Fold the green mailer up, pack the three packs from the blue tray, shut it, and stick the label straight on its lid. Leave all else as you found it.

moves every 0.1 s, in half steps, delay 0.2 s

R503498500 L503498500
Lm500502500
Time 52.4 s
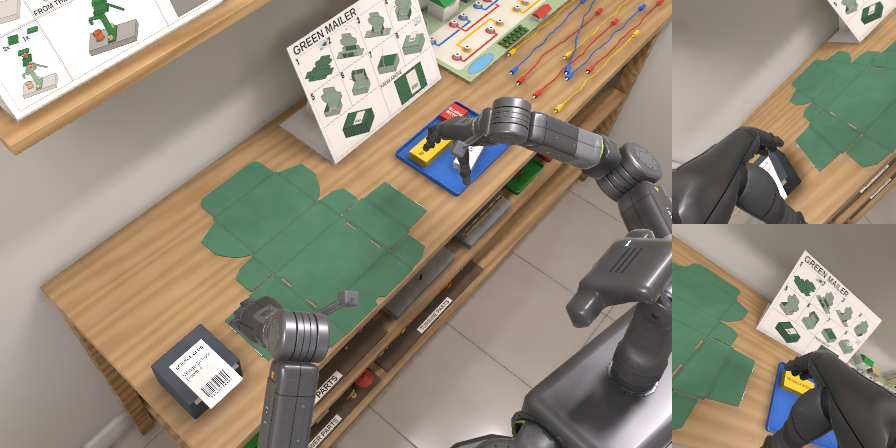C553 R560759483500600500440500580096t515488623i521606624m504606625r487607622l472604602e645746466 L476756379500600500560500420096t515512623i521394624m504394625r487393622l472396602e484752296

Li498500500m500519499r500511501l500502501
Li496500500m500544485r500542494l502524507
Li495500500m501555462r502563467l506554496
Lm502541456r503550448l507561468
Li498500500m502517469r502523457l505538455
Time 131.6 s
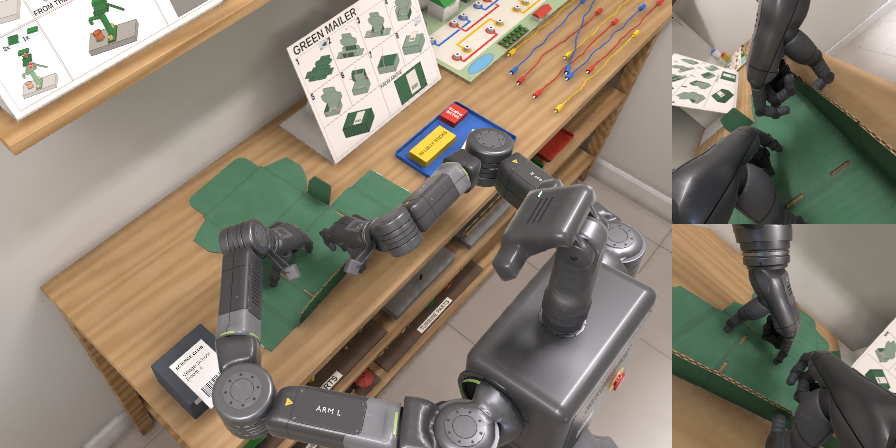C553 R507791446496600503423495564027t516518607i516576608m506544574r490540566l479539559e582755486 L479797443500600503436502424068t515511623i515401625m506456574r490460566l478461559e468749350

R507492553494466489500t498496502i499504503
R489490547491466486500t498495505i499504506
R476492537491472482500t497495507i499504507e505478506
R468496531489484480500t496494508i500504507
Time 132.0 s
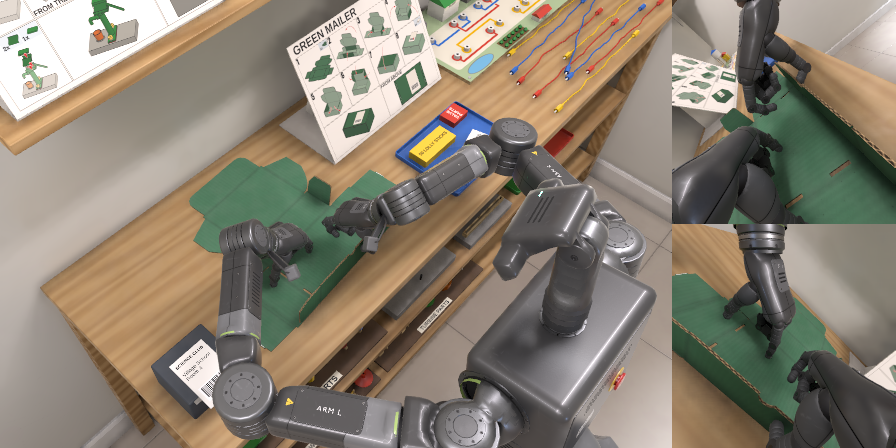C553 R508790455504600498410504543038t516509612i515582613m506544574r490540566l479539559e593753491 L479797444500600503436502424068t515512623i515401625m506456574r490460566l478461559e467749350

R467500526490494478500t495498506i500504505
R469504525491498479500t496500506i500503506
R470508524490500478500t496505504i500504506
R472512523486500470500t497507505i500502505
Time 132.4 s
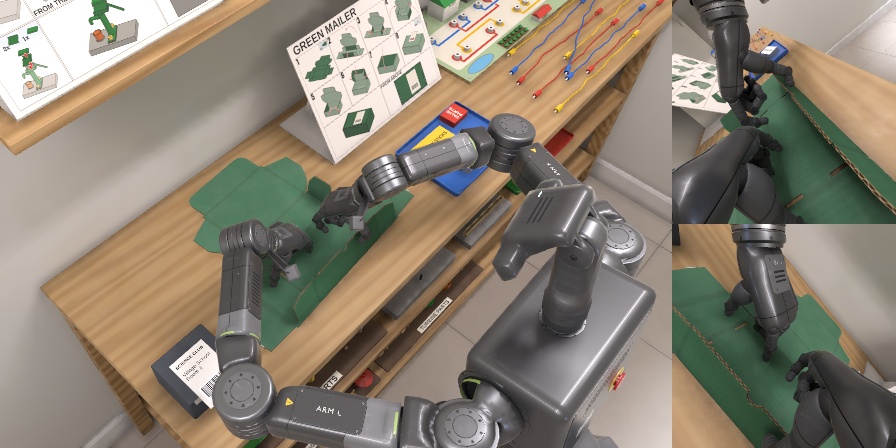C553 R504790459517598493410518538051t515500619i515587620m506544574r490540566l479539559e588750489 L479797444500600503436502424068t515512623i515401625m506456574r490460566l478461559e467749350

R475516517486500470500t498511503i500503503
R484520513492498481500t497511502
R493522508t500509501
R500524503t503507501
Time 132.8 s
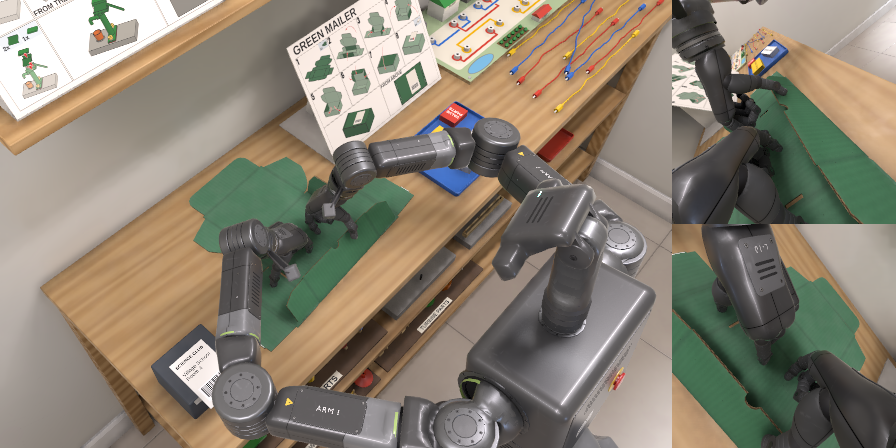C553 R500792461533593485414536537050t513502623i515589625m506544574r490540566l479539559e580749485 L479797444500600503435502424068t516512623i515401625m506456574r490460566l478461559e467749350

R501528504t501509501
R503528503t501509501i500504501
R503528503t502510501i501506501 Li503509502
Rt502511501i501507500
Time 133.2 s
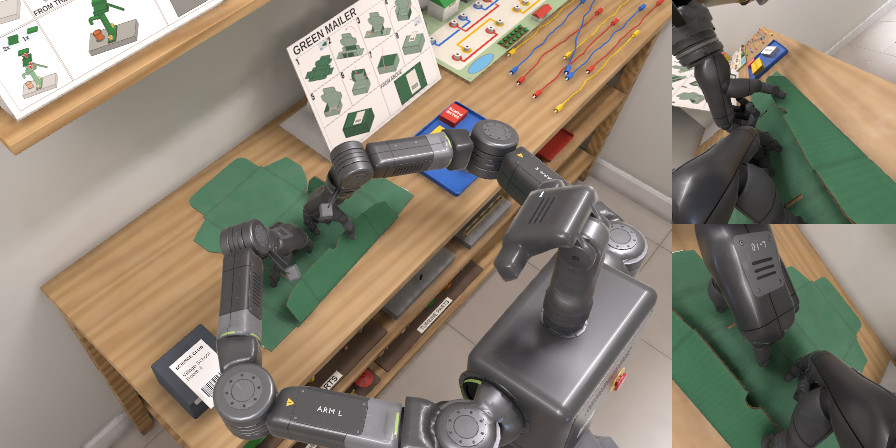C553 R500793462531594486413534536050t514500624i515587625m506544574r490540566l479539559e580750485 L480797443499600503436502424068t515511623i515401625m506456574r490460566l478461559e467749350

Ri501508500
Rt502512501i501509499
Ri501510499
Rt503513501i501511499
Ri501512499 Li504510502
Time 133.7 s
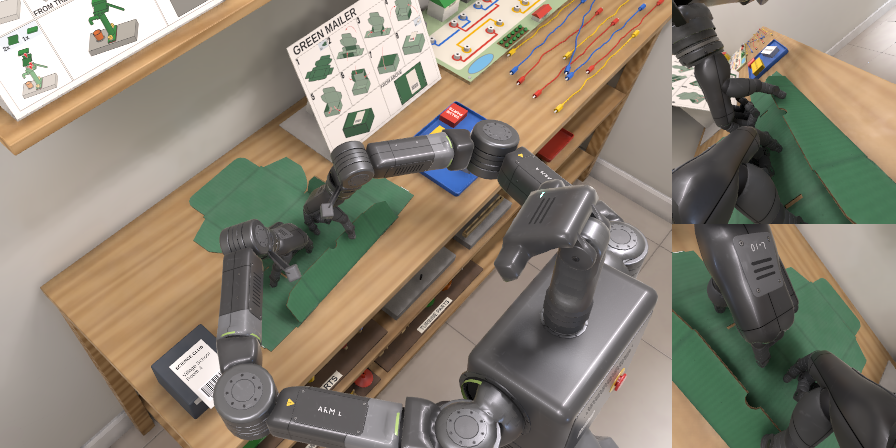C553 R500793462531594486413534536050t514500624i515587626m506544574r490540566l479539559e580750485 L480797443499600503436502423068t515511623i515401625m506456574r490460566l478461559e467749350

Rt503513501i501513499
Rt503513501
Rt503513501i501514498
Rt503513501
Ri501515497 L501542492
Rt503513500i500516497 L501526492
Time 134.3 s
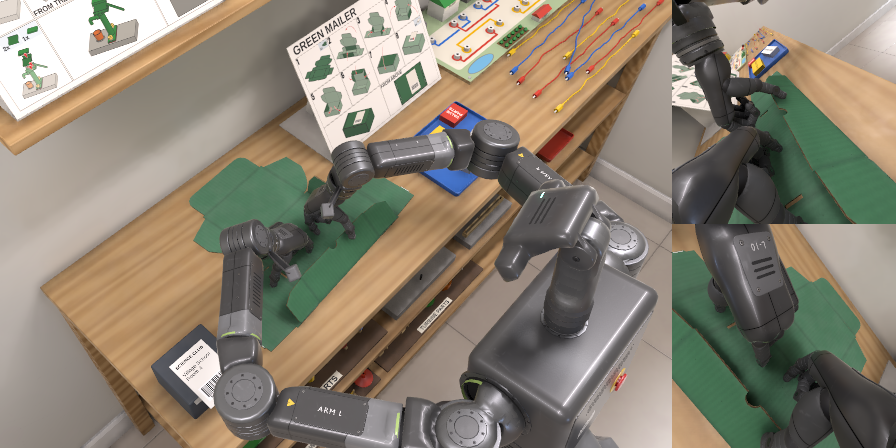C553 R500792462531594486413534536049t515502624i515588626m506544574r490540566l479539559e580750485 L480797443499600503436502423068t515512623i515401625m506456574r490460566l478461559e467749350

L501508492
Ri500517498 L501496494
Rt504514501 L500486497i503509502e499486498
Ri500519497 L499480498t500501500
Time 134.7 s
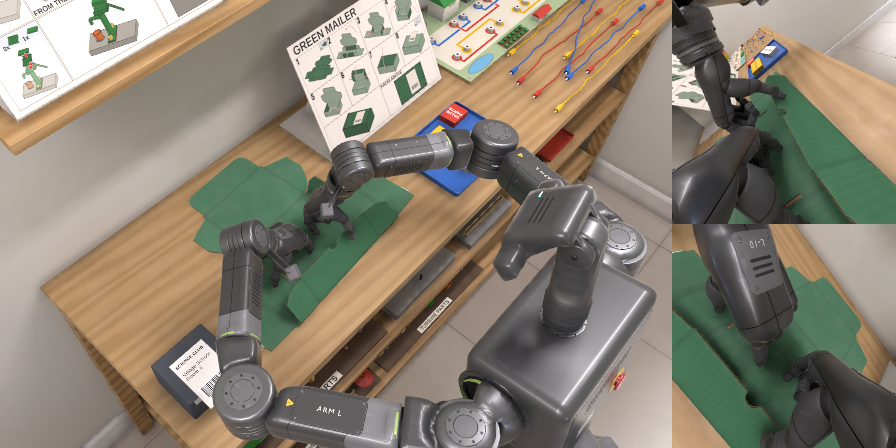C553 R500793462531594486413534536049t515502624i515587625m506544574r490540566l479539559e580750485 L480797443500600501436501424062t517508623i517405626m506456574r490460566l478461559e467749349

L494476499t497495501i498499500
Rt505514501i500520496 L463484496502496499500t497489501i497502498
Ri500521496 L427492492505492496500t498486496i497505492
L402502487506490495500t499487489i498505490
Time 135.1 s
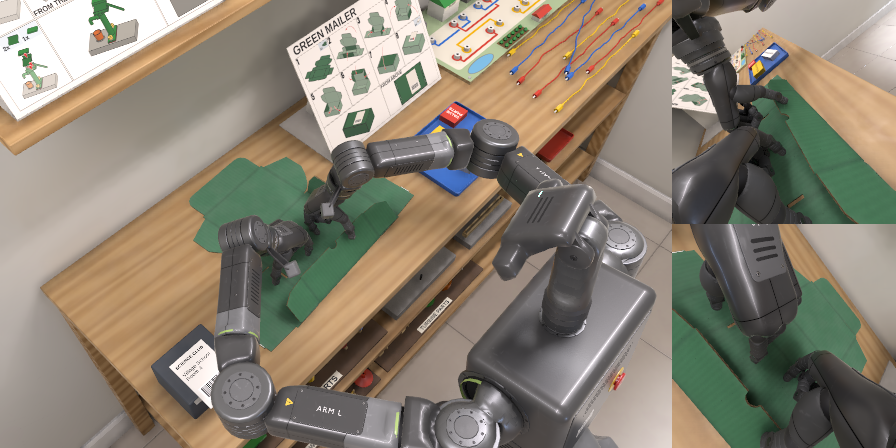C553 R500792462531594486413534536048t515502624i515588626m506544574r490540566l479539559e580750485 L478792442500600502436501423055t516503624i517410627m506456574r490460566l478461559e467746349

Ri499521496 L398506485506490495500t501488483i500507484
Ri499522495 L405522487505488496500t500494489i501508487e502510499
Ri500523495 L422536489505488496500t500495493i500503493
Ri500523495 L449534495503492497500t499498499i499500500
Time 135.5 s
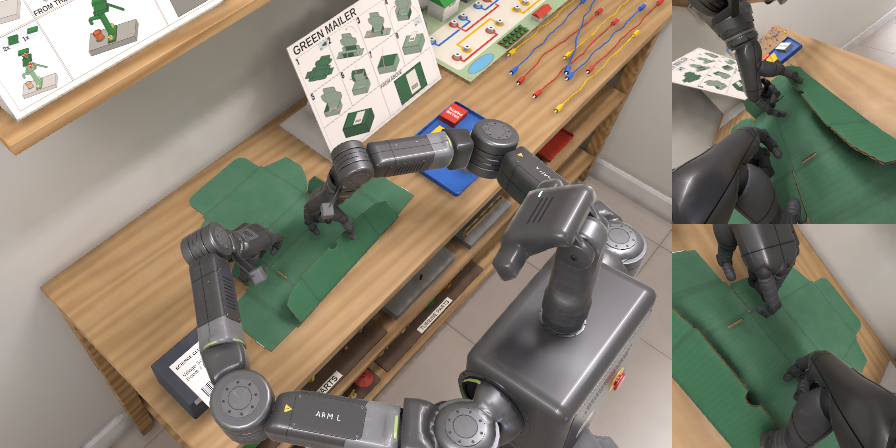C553 R500792462531594486413534536048t516503625i515588626m506544574r490540566l479539559e580750485 L458794439503600506443507418032t516486609i516422609m506456574r490460566l478461559e467749347

Ri500524495 Lt500493498i500505500m500500498r500500498l501500499
Rt504513500 L495504504t500499500i500501500m500501500r500499500l501500500
Ri500525494 Lt501496499i501505498m500500499r500500499l500500499
Lt500502499i500499499m500500501r500500501l500500501
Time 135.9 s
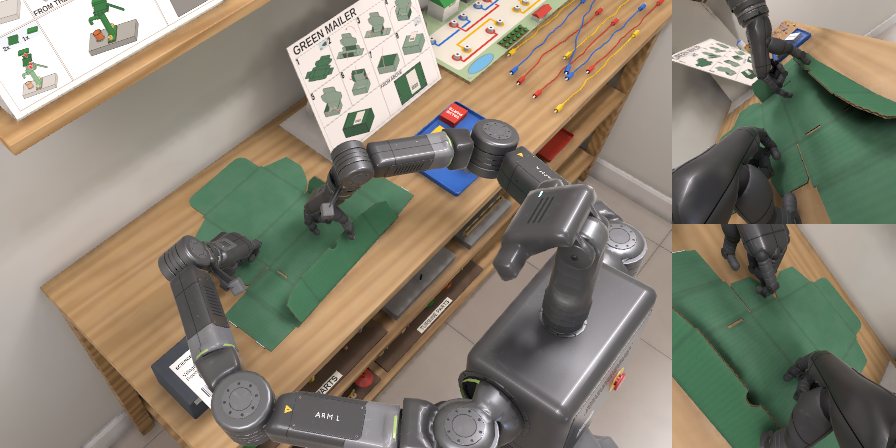C553 R500792462531594486413534536048t516503625i515588626m506544574r490540566l479539559e580750485 L454797438504600508445509417026t516481607i516425609m506456573r490460565l479461559e467751348

Rt502510500i500522494 Li500499499
Rt502509500
hold
Rt502508500
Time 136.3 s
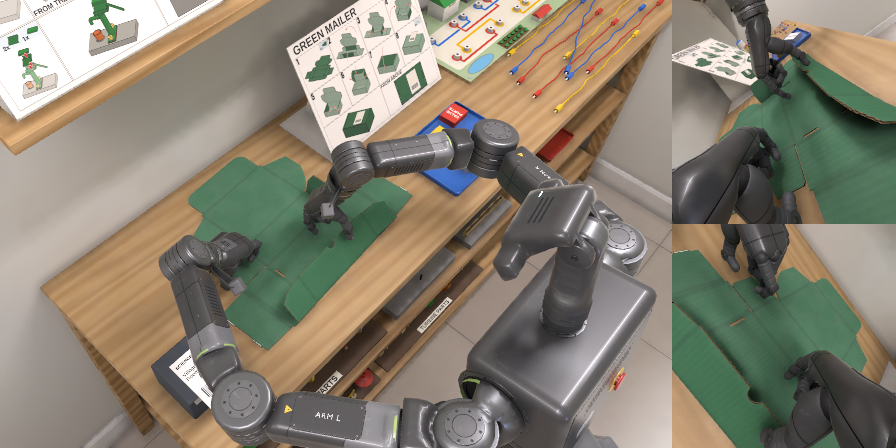C553 R500792462531594486413533536048t517505625i515592626m506544574r490540566l479539559e580750485 L454797438504600508445508417028t516483607i516424608m506457574r490460566l479461560e467751348

Rt502507501
Ri500521495
Rt502507501i501521495
Rt502506500
hold
Rt502506500
Rt502505500i501521494
hold
Rt501505500
Rt501505501 L498502501
L495508504499500498500
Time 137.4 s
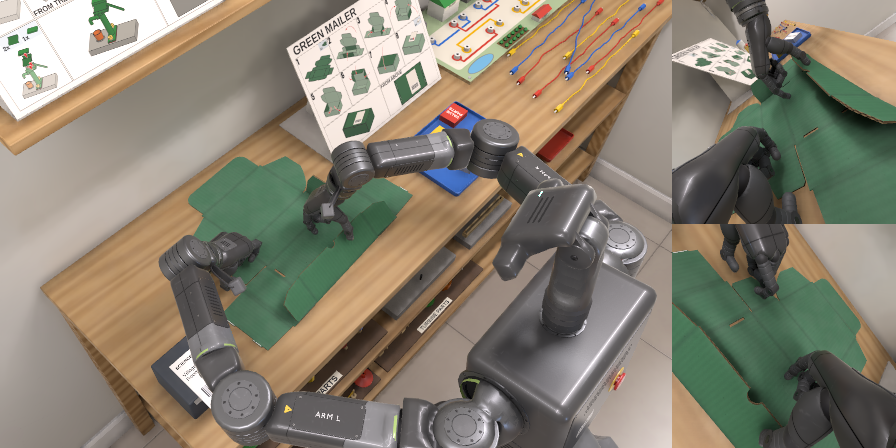C553 R500792462530594487413533536049t518503624i515591625m506544574r490540566l479539559e580750485 L454797438504600508445508417028t516483607i516424608m506457574r490460566l479461560e467751348

L491522508
Rt501505500 L489530512500502497500
Rt500505500 L493524511
L499512508499500498500
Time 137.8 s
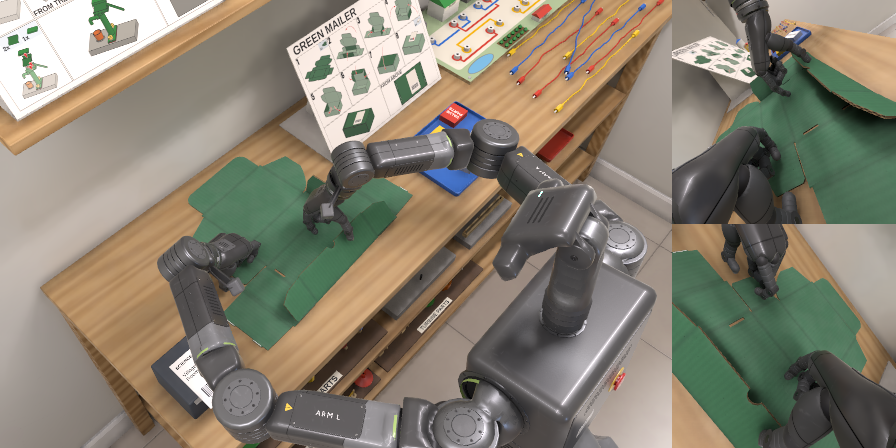C553 R500792462530594487413533536049t518503625i515591625m506544574r490540566l479539559e580750485 L452801439505600507444509418028t516483607i516424608m506457574r490460566l479461560e468752350

Rt500505500 L505506509
L507506512
Rt500504500 L509506514
L507506512t501500500
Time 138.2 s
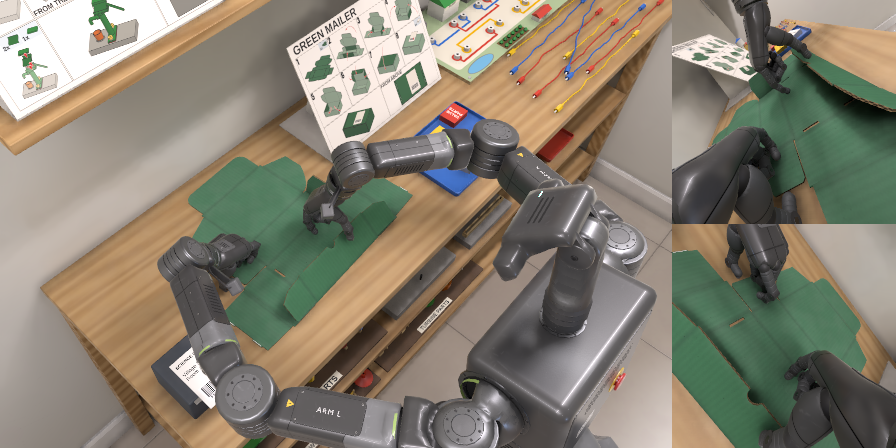C553 R500792462530594487413533536049t518503624i515591625m506544574r490540566l479539559e580750485 L453801441505600507444509417028t516483607i516424608m506457574r490460566l479461560e468753352

L505504509
Ri502521496
Rt500505501
Ri502521496 Lt501499500
hold
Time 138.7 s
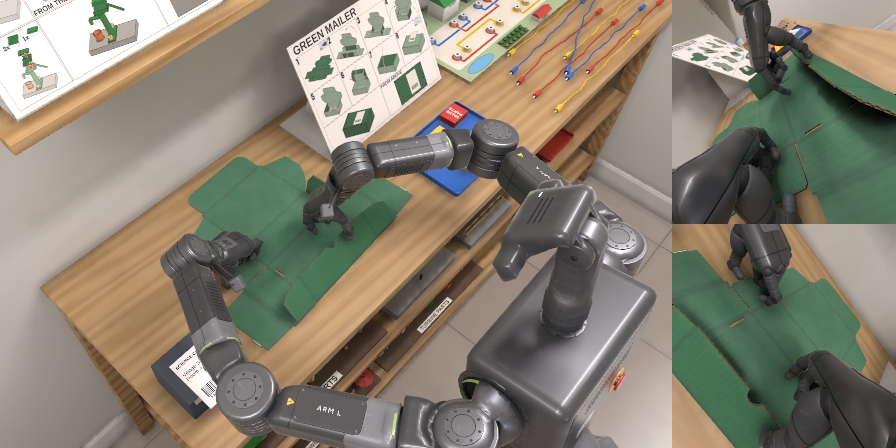C553 R500792462530594487413533537050t517502624i515591626m506544574r490540566l479539559e580750485 L454801442505600507445508417029t516484607i516424608m506457574r490460566l479461560e469753352

Rt499505500
Rt499504501i502513498 Lt501498499
Rt498506500i501500500m500500499r500500499l500500499 L502500506
Rt498508500i500495500m500500497r500500497l501500497 L503496507
Ri501496500 L505488509
Rm500500497r500500497 L508480509
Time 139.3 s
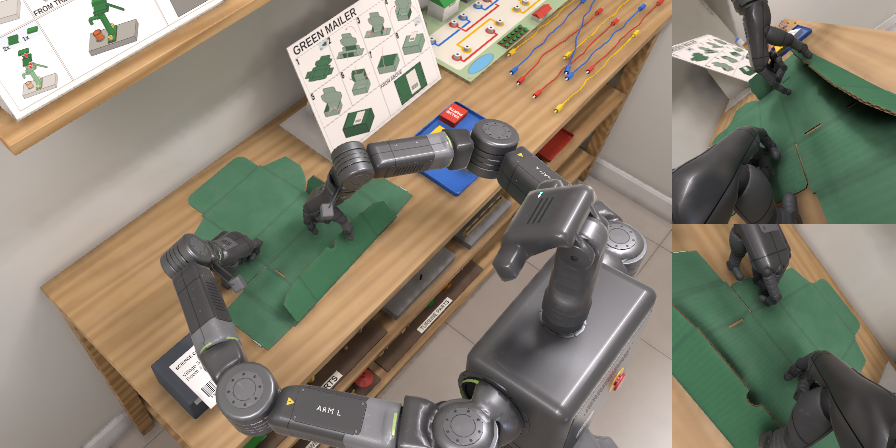C553 R499793462530594487413533537050t517501624i515588626m506544573r490540565l478539559e580750485 L453801442505600507444508417029t517483607i516424608m506457574r490460566l479461560e469753352

Rm500500497r500500497l500500498 L512472511t499498499
Rt499509501i501501501m500500497l500500498 L513470513
Rt499508501i501502501m500500497r500501498l500501498 L517470517t498497499
Rt499507501i501503501m500500499 L519470520t498496498
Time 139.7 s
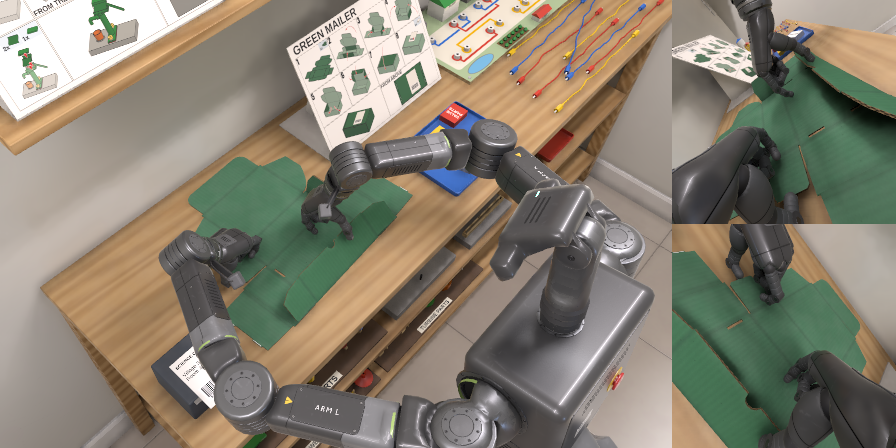C553 R499793462530595487413533537051t516499624i514586625m506544569r490540561l479539556e580750485 L454798442505600507445508417030t517484607i516424608m506457574r490460566l479461560e468751352

Rt499506500i501504500m500500501r499501501l500501501 L522472524
Rt499507501i501504500l500500501 L523476525e501484514
Ri501503500 L524480530e504486517
L525486531t499495498e504490517
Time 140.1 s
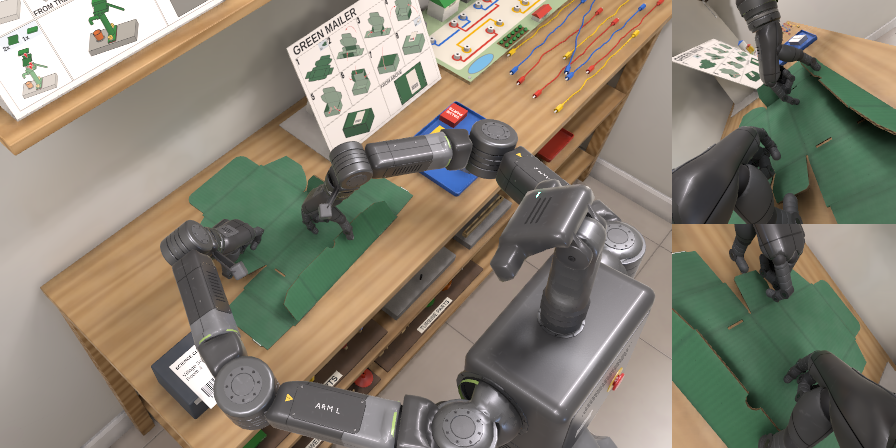C553 R499793462530595487413533537051t516499624i514586626m506544568r490541561l479540555e580750485 L455792444505600507445508417029t516484607i516424608m506457574r490460566l479461560e468748354

Rm500500501 L526494533e505496519
Rt500508501i502501501 L526502533
Rt500509501i502500501m500500499r500501499 L526510533
Ri502499501m500500498l501500499 L522518531t500501500
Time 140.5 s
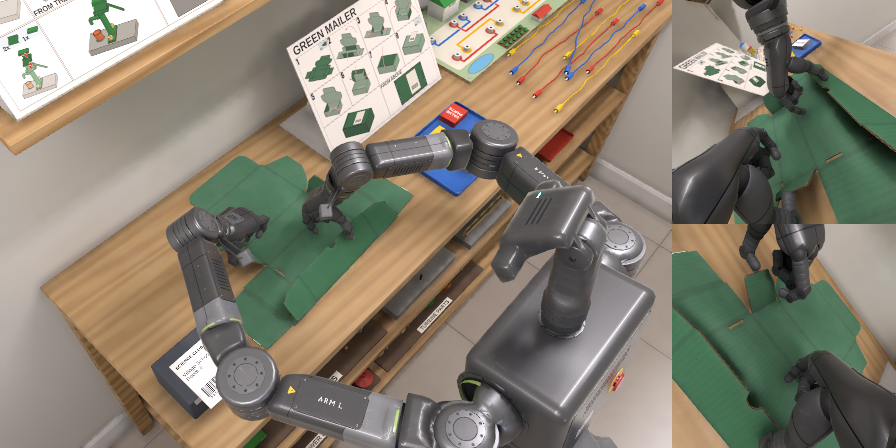C553 R499793462530594487413533537051t516500624i513587625m506544570r490541561l478540555e580750485 L459786449505600507445509417025t516479605i516424608m506457574r490460566l479461560e469745358

Rt499509500m500500497r500501498 L518526529497492500500t500503501
Ri501498500l500501498 L514532530494480502500t500505502
Rm500500498r500501498 L512538531494472502500t500507503
Rt499507501i501499501 L513538536496470501500t500510503
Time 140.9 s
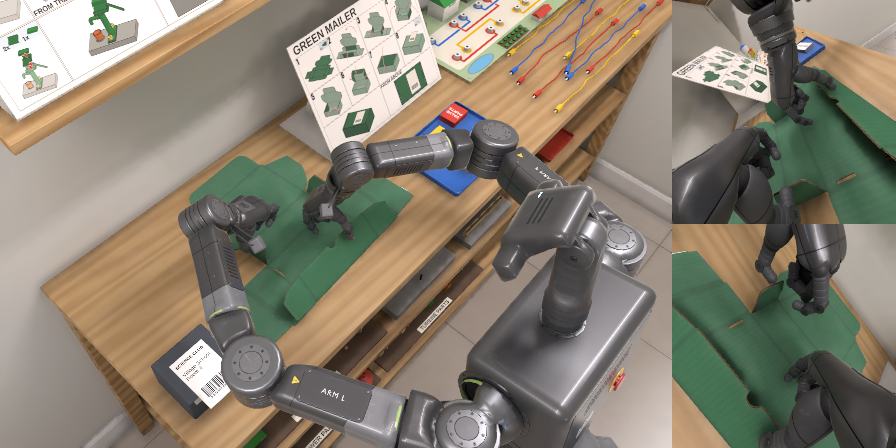C553 R499793462530595487413533537050t517500624i514588626m506544567r490542560l479540555e580750485 L463786454504600507447508415021t516475604i516424608m506457574r490460566l479461560e470744361

Rt498506501i501501501m501500500r500500501 L517524540502468499500t500506502
Rt499506501i501504501m500500502l501499501 L520518538502468499500
Rt499508500i501503500m500500503r500499502l501499502 L518524529502478499500
Rt499512501i501500501m500500501l501499501 L516524520500490500500e506502513
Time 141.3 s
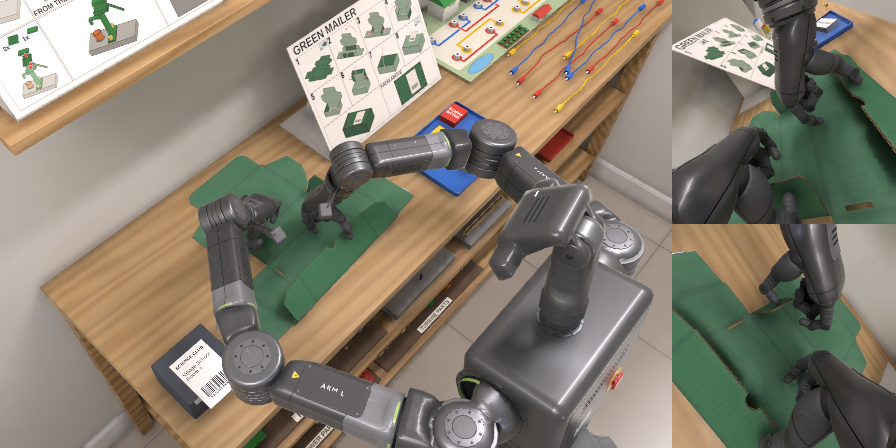C553 R499793462530595487413533537051t516498624i514586626m507544566r490542560l478541554e580750485 L466793462502600505468505405031t516485607i516423608m506457574r490460566l479461560e471745362

Rm500500499r500500499l500500499 L511522514t501499499e506502511
Rt499510501i502501501 L508518509
Rt499508501 L505512506t501499499
Rt499510501i502500500 Lt500499499
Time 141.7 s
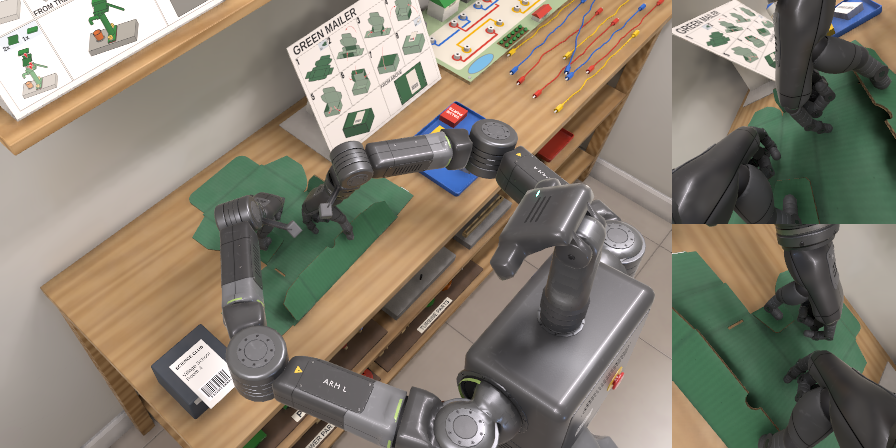C553 R499793462530595487413532537051t516499624i514586626m506544567r490541560l479540554e580750485 L468796465502600505473505404030t516485607i516423608m506457574r490460566l479461560e472746365

Rt499511501i501499500m500500499 Lt500499499
Rm500501499r500501499l500501499
Rm500501498
hold
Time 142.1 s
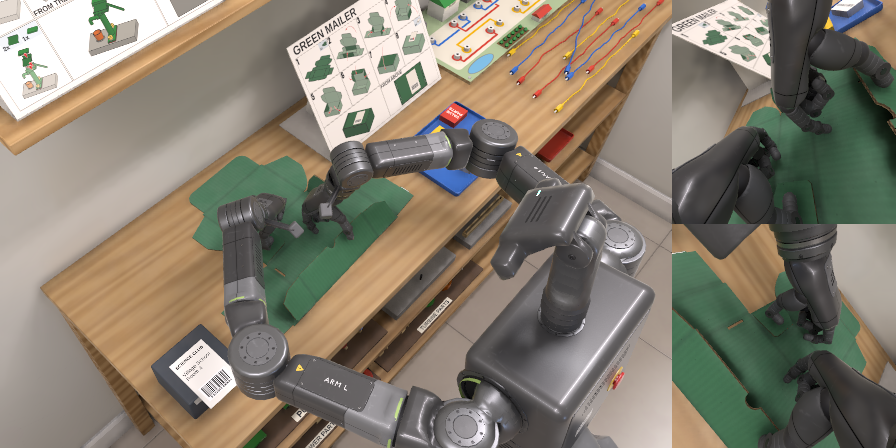C553 R499793462530595487413533537051t517499624i514586626m506544566r490542559l478540553e580750485 L469798465502600505473505404028t516483607i516423608m506457574r490460566l479461560e472746365

hold
Rt499510501i502500501
Rm500500501
hold
Ri501500500 L500502500
Rt499511500i501499500 Lt499500500
Rm500500499r500500499
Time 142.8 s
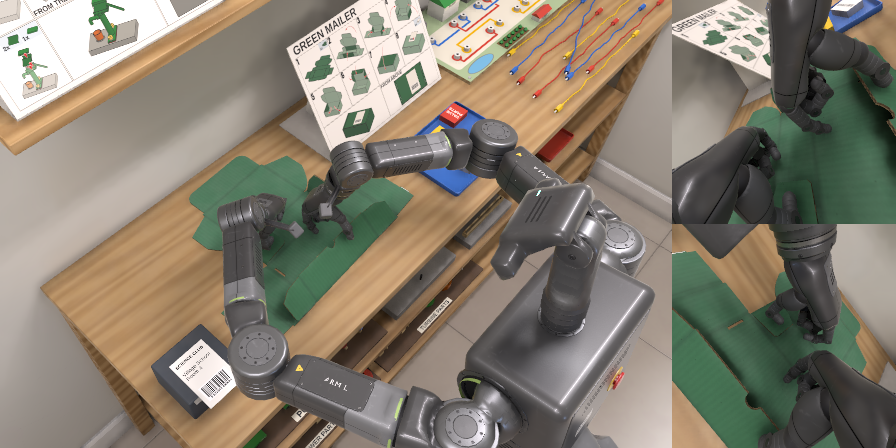C553 R499793462530595487413533537051t517499624i514586626m506545565r490542558l478541553e580750485 L469798465502600505473505404028t516483606i516423608m506457574r490460566l479461560e472746365

hold
Rt499509501i501501501
Rt498507501i501503501m500499502r500500501l501499501
Rt498506501m500499503r500499502l501499502
Rt499506501i501504500m500499504r500499503l501499503 L497490497501502502500t500501500
Rm500500503r500499503 L493468485501506502500
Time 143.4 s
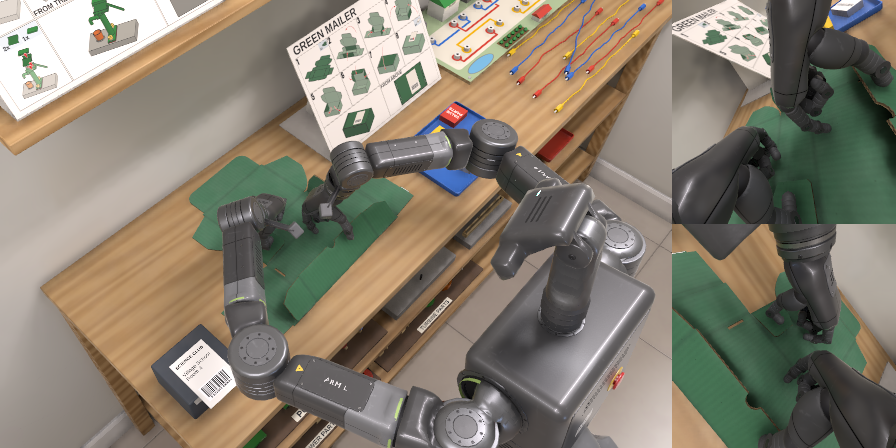C553 R499793462530595487413532537051t516498624i514586626m506544567r490542559l479540554e580750485 L469798465502600505473505404028t516483606i516423608m506457574r490460566l479461560e472746365

Rt499509501i501502500 L482454471501506502500t501501500
Rt499510501i501501501m500500499r499500500 L472454459
Rt499511501i501500501m500500498r500501498l500500499 L464466452500502500500
Rl500501498 L462482451t500499500
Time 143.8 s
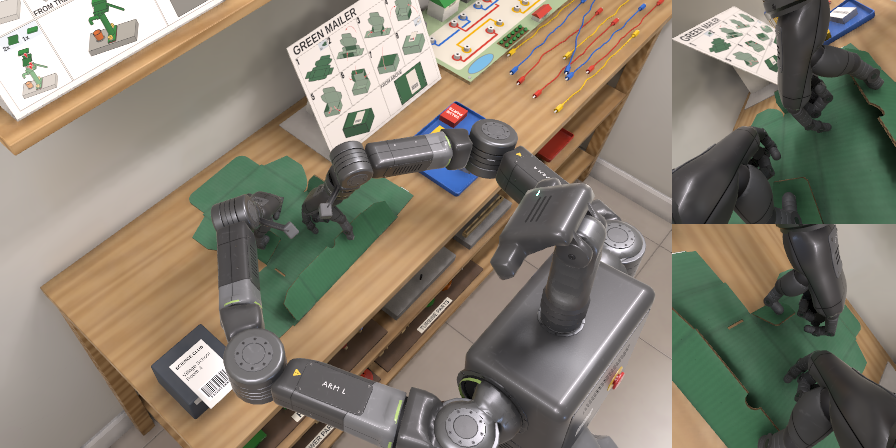C553 R499793462530595487413533537051t517499624i514586625m506544569r490541561l479540556e580750485 L465791460501600506470506405029t516483607i516423608m506457574r490460566l479461560e470744360

Rm500501498r500501498 L462482451e487490462
Ri502499500m500501498r500500498l500501498 L461466449e488480460
L482458455498506501500t499505504i499495504
Rt499511501m500500499 L529478466498516501500t499510511i499490512
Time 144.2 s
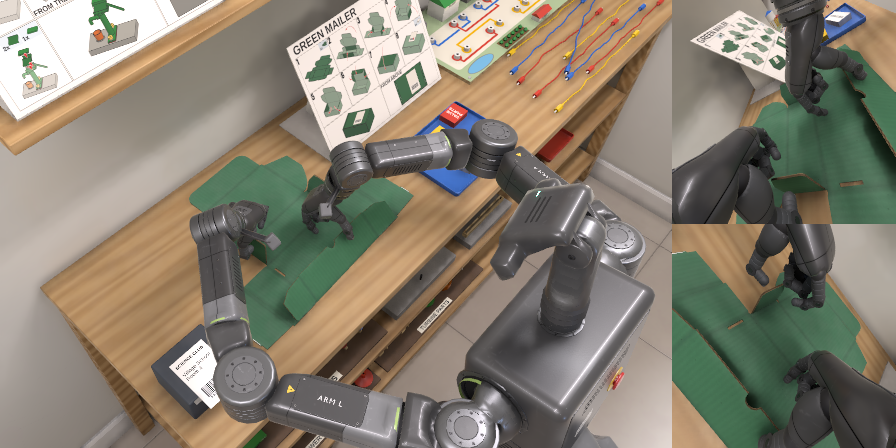C553 R499793462530595487413533537051t517499624i514586625m506545566r490542559l478541553e580750485 L457785449501600506469506405028t516483607i516423608m506457574r490460566l479461560e468742352

L571508476496526501500t499512515i499485516
L587522481496530501500t501516513i500487512
L581530483496532501500t500516507i501488505
Rt499510500i501500501 L568542486496532501500t502513502e501516502
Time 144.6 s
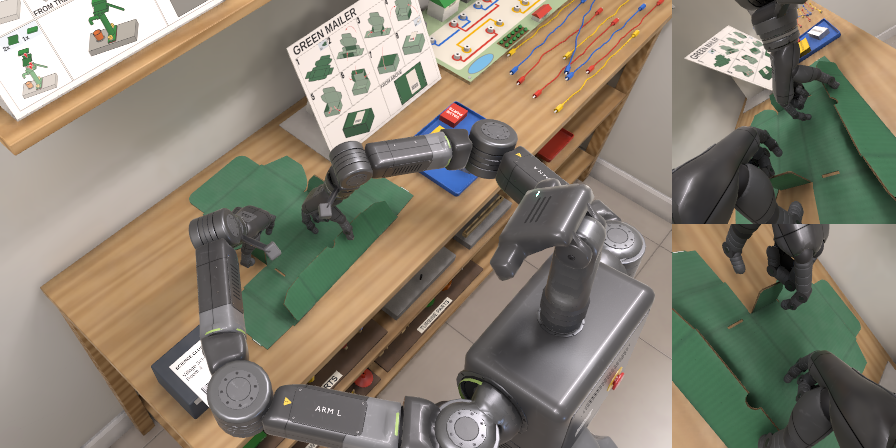C553 R499793462530594487413533537051t517499624i514586625m506545565r490542558l478541553e580750485 L469786444501600503454503412054t516500624i515405625m506457574r490460566l479461560e467742347

L551542490496526501500t499506499i500493499
L527528496t499503499
Rt499508501i501502501m500500501r500500501l501499501 L510508500500504500500
Rt499507501i501503501m500499502r500500502l501499502
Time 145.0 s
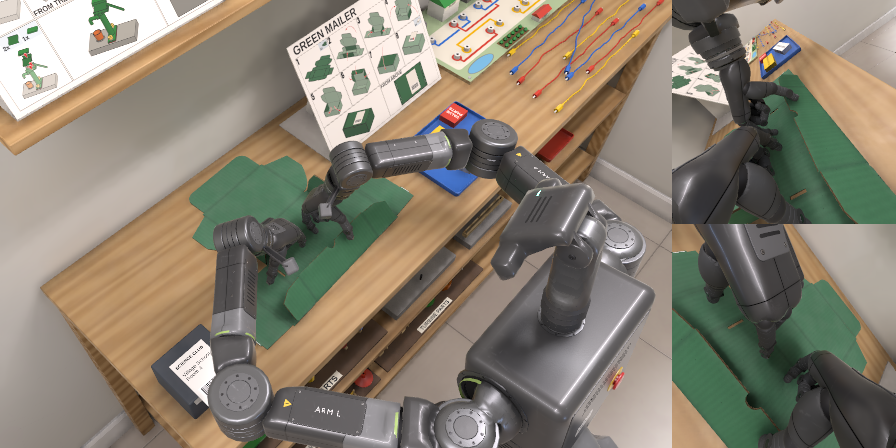C553 R499793462530595487413533537051t517499624i514586625m506545565r490542558l478541553e580750485 L478792442500600501441501419067t516509624i515397624m506457574r490460566l479461560e467745347

Rt498506501i501504501m500499503 L500498500
Ri501505500m500499503r500499502l500500502
Ri501504500m500500503r500499502l500500502
Rt499508501i501502500
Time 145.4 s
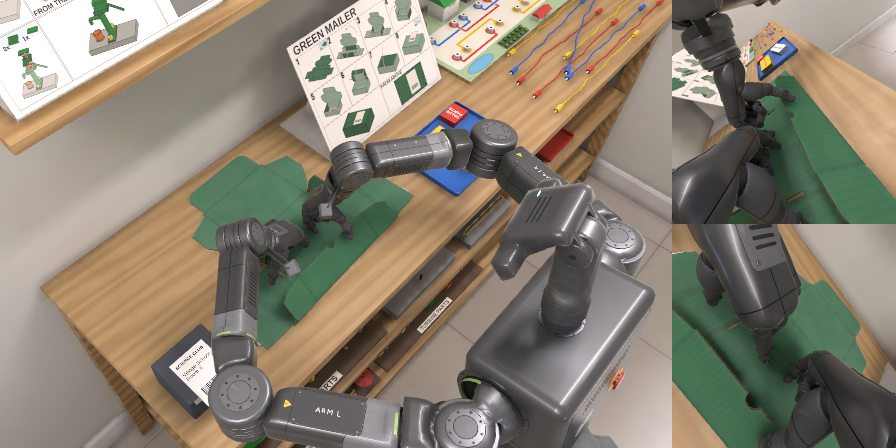C553 R499793462530595487413532537051t516498624i514586626m506543569r490541561l479540555e580750485 L478792442501600502441502419069t515510624i515397624m506457574r490460566l479461560e467745347

Rt499509501m500501500
Rm500500498r500501499l500500499
Rt499510501i501501501r500501498
Rm500500498l500500498
hold
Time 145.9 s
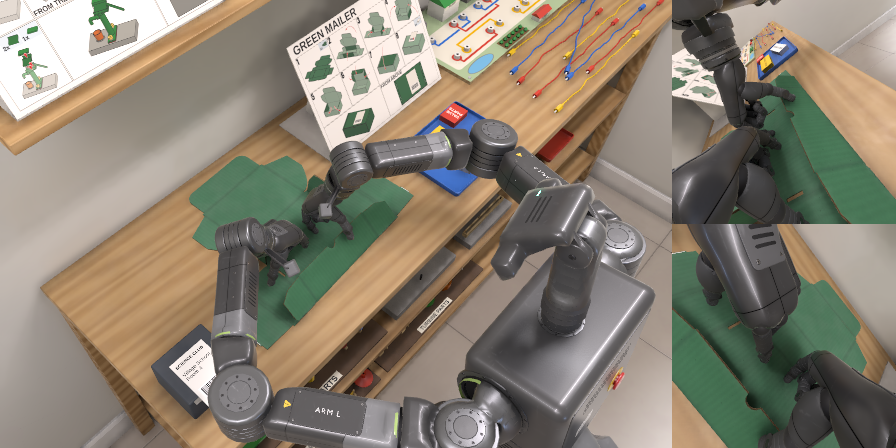C553 R499793462530595487413533537051t516499624i514586626m506544568r490541561l478540555e580750485 L478792442501600502441502419069t515510624i515397624m506457574r490460566l479461560e467745347

Ri502500500m500500499r499500499
Rm500500499
Rt499510500m500500498r500501499l500501499
Ri501500501r500501499
Rt499510501
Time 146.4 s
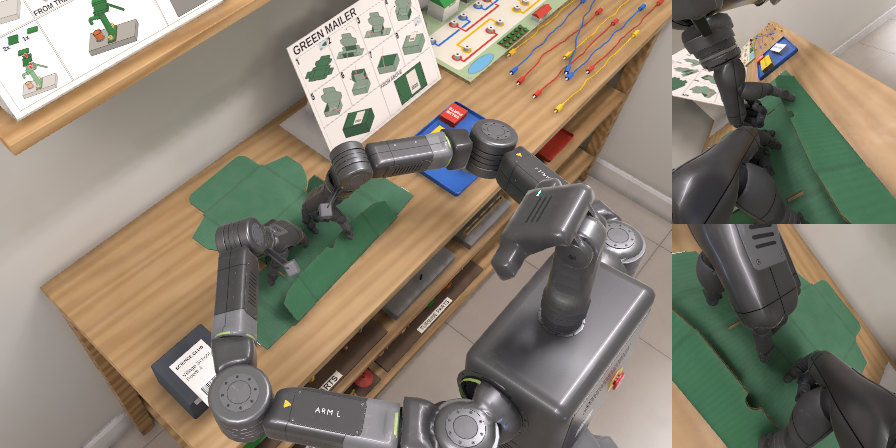C553 R499793462530594487413533537051t516499624i514586625m506544566r490542559l478541554e580750485 L478793442501600502441502419069t515510624i515397624m506457574r490460566l479461560e467745347

Rt499508501i501502501m500500501l501500500
Rt499507501i501503500m500500502r500499501l501499501
Rt499506501i501504500m500500503r500499502l501499502
Rr500499502
Rt499507501m500500502r500499502l500500502
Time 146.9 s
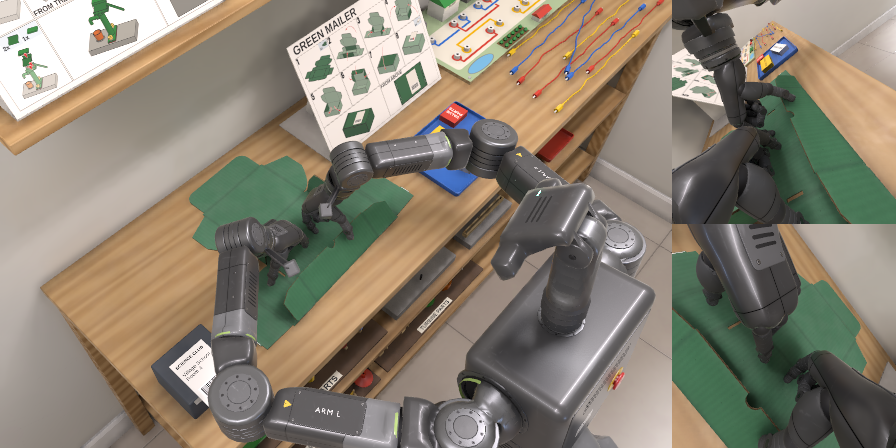C553 R499793462530595487413533537051t516498624i514586625m506544567r490542560l479540554e580750485 L478792442501600502441502419069t515510624i515397624m506457574r490460566l479461560e467745347

Rt499509501i501502501 L501500502
Rt499511501i501499501m500500499r500500499l500500499 L501512502
Rm500500497r500501498 L501526504500502500500
Rl500501498 L501532504
Rr500501498l500501498 L501526502
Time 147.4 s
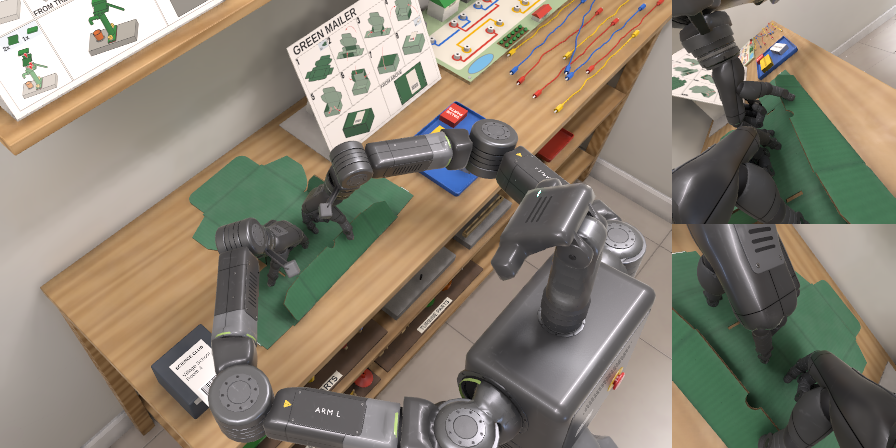C553 R499793462530595487413533537051t516499624i514586626m506544568r490541560l478540555e580750485 L478795442501600502441502419069t515510624i515397624m506457574r490460566l479461560e467746347

L501524502
L502530499
L500532497
Lt500497501
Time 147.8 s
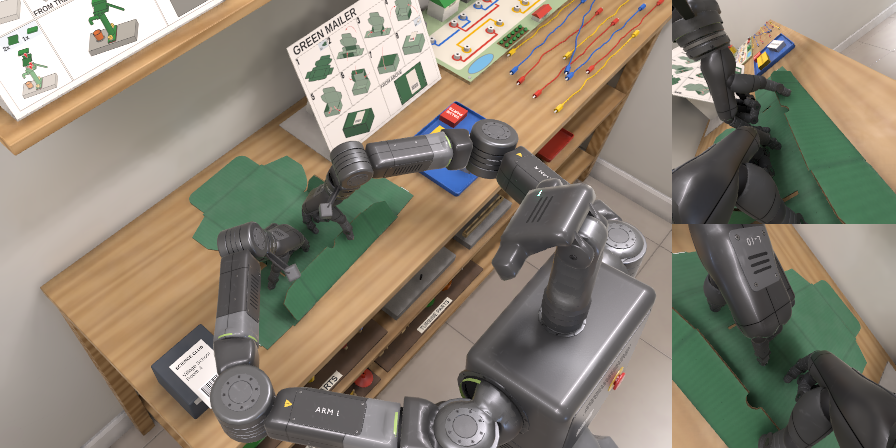C553 R499793462530595487413533537050t516500624i514587626m506544566r490542558l478541553e580750485 L478797443500600502441501419072t515513623i515397624m506457574r490460566l479461560e467748348

L496532495t501496501
Rm500501499r500500499 Lt501495502i501499500
hold
L497532497t501494502
R507526499i502498500
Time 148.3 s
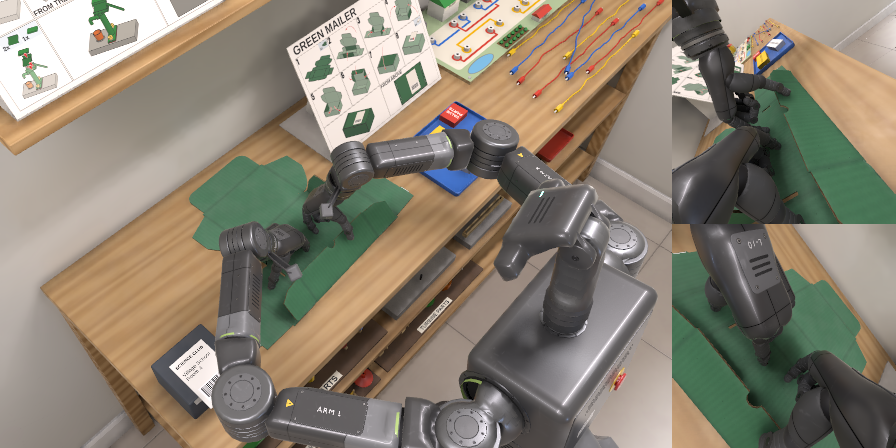C553 R499793462530595487413533537050t516500625i514587626m506545565r490542558l478541553e580750485 L478797443499600502441501419071t515512623i515396624m506457574r490460566l479461560e467748349

R506508501501500502500t499507500i502500500m500499501r500500501l501500501 Li501500500
R506486501507502515500t499503500i501504500m500499505r500500502l501499504 Lt501495502i501502501
R513470494509502524500t499499500i501506500m500499508r500499507l500499504 Lt500491503i500507502m500500498r500500498l500500498
R524462485510500525500t499498500i500506500m500500507r500500505l500499505 Lt500490503m500500497r500500497
R534468475509500524500t498498500l501498503e543490522 Lt500492502i500505501m500500497l501500497
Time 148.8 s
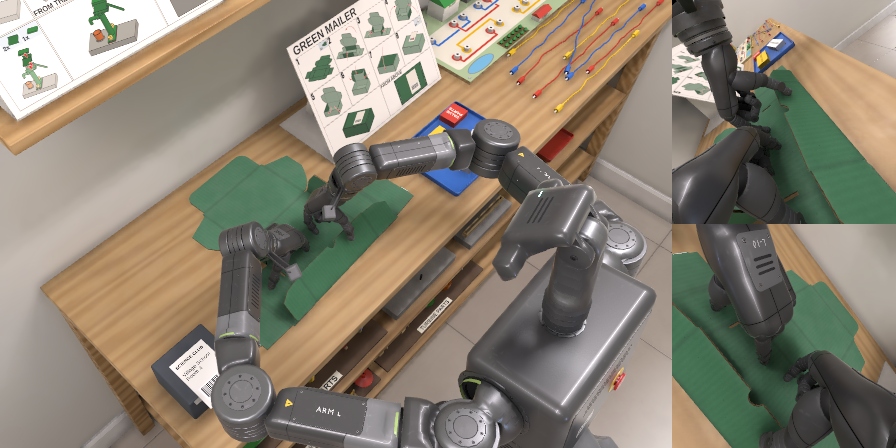C553 R500791462524597490412526539051t516501624i515590626m506544568r490542560l479540555e584750487 L478797443500600502441501419072t515513623i516396624m506457574r490460566l479461560e467748348

R540476470509500521500m500500502r500500502l501499502e541492518 Lt500493502i500503501m500500497r500500497
R545488466507500515500e535498515 Lt500494502i500502501m500500497l500500498
R546494465504498512500t499499500i500502500e530502512 Lt500494502m500500498r500499499
R540474480501496504500t500494500i500507500r500499501 Lm500500501
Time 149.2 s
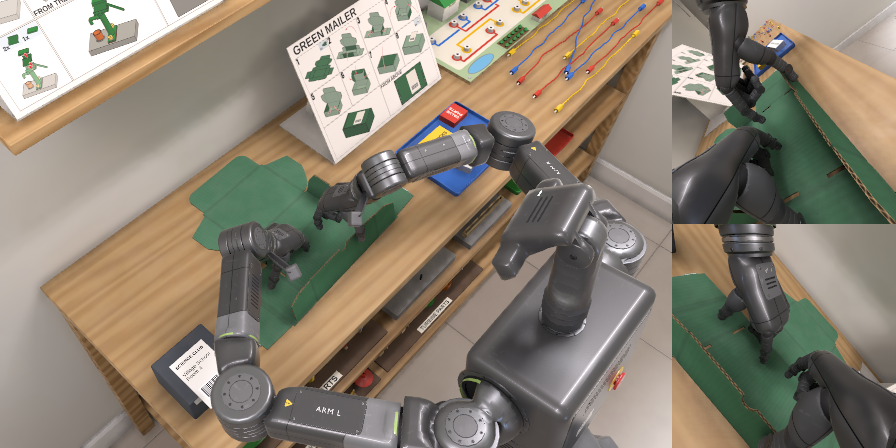C553 R506786457508600496409509540056t515498624i515594626m506544574r490541565l479539559e592749491 L478797443500600502441501419072t515513623i515397625m506456570r490460562l479461556e467748348

R535440505499494498500t501495500 Lm500500501
R547430523498492494500t501497500 Lt500495502i500501500l501500501
R571448533498490494500 Lm500500501r500500501
R589474536498490494500 Li500499500
